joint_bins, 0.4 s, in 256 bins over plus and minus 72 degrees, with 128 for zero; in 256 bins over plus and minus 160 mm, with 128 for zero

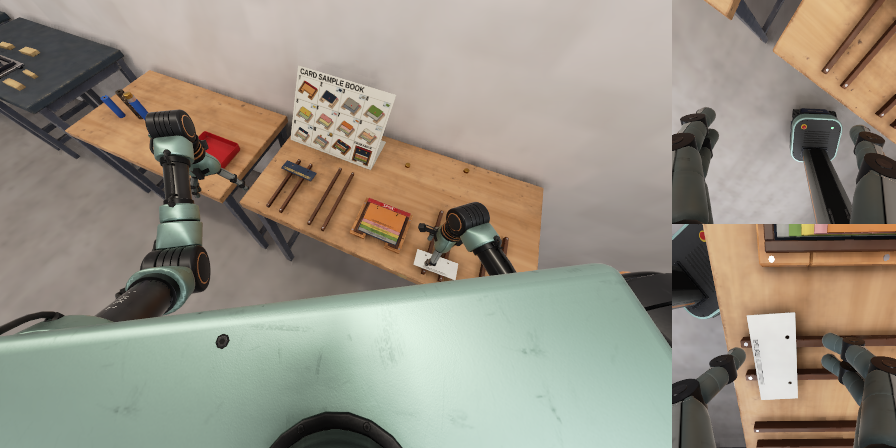R joints -18 30 111 28 -91 40, 328 -357 939, 0 0 -100, 87 -49 0, 75, tips 0 -47 146, 12 45 147, -12 46 147. L joints 32 10 80 9 -112 88, 566 305 1071, 0 0 -100, 0 -100 0, 126, tips 0 75 145, 12 -74 147, -12 -74 147. Torso joints 919. Base. Camera 115 -8 1660, 44 -5 -90, -12 -99 0

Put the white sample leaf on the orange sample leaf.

116 142 132 138 140 135 153 128 128 128 128 128 128 128 128 128 128 128 128 128 128 128 255 128 128 128 128 128 128 128 128 128 128 128 128 128
